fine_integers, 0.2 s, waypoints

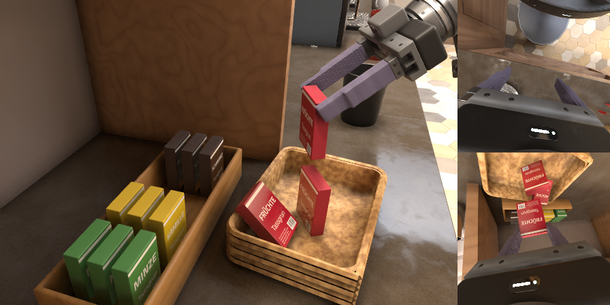R 80 -662 198, 34 -72 -60, 91 42 0, 61. L 389 -30 228, 0 0 -100, 0 100 0, 110. Camera 563 -631 398, -81 -27 -52, -31 95 0
7991,-66169,19759,12325,19278,-6090,6076,38867,-2992,22787,-6,-31392,-50,11000

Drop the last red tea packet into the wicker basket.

6060,-62255,18603,11531,19540,-5817,5858,38893,-2916,22789,-4,-31411,-19,11000
